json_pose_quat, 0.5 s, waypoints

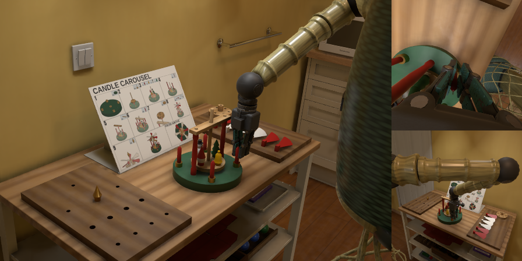R 518 -394 86, 2 1 -100, -97 26 -2, 13. Base. Camera 143 893 752, 36 -84 -41, -91 -41 6
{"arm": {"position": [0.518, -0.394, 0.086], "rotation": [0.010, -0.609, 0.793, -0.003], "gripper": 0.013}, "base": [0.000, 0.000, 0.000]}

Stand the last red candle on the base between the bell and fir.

{"arm": {"position": [0.518, -0.395, 0.086], "rotation": [0.009, -0.609, 0.793, -0.003], "gripper": 0.025}}
